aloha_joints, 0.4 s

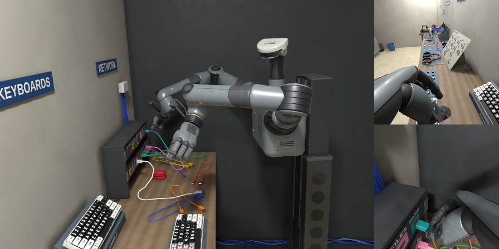R joints 103 74 -104 95 -117 85 -29, 626 -342 202, 54 -6 -84, -11 -99 0, 0, tips 23 36 124, 24 53 123, 6 44 75, -13 40 67. L joints 129 102 -116 121 -115 94 -37, 502 381 293, 55 6 -83, 10 -100 0, 9, tips 25 -28 124, 25 -64 125, 6 -43 75, -13 -40 67. Torso joints 605. Base. Camera 449 1425 674, -1 -97 -25, -100 2 -5
[2.254, 1.786, -2.033, 2.115, -2.005, 1.644, -0.653, 0.09, 0.025, -0.028, 0.124, 0.025, -0.064, 0.125, 0.006, -0.043, 0.075, -0.013, -0.040, 0.067, 1.796, 1.292, -1.819, 1.665, -2.042, 1.485, -0.504, 0.00, 0.023, 0.036, 0.124, 0.024, 0.053, 0.123, 0.006, 0.044, 0.075, -0.013, 0.040, 0.067, 0.605, 0.000, 0.000, 0.000]

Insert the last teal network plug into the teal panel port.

[2.253, 1.791, -2.034, 2.117, -2.008, 1.643, -0.656, 0.09, 0.025, -0.029, 0.125, 0.025, -0.065, 0.124, 0.006, -0.043, 0.075, -0.013, -0.040, 0.067, 1.771, 1.232, -1.811, 1.559, -2.041, 1.449, -0.540, 0.00, 0.031, 0.051, 0.119, 0.023, 0.038, 0.115, 0.006, 0.044, 0.075, -0.013, 0.041, 0.067, 0.605, 0.000, 0.000, 0.000]
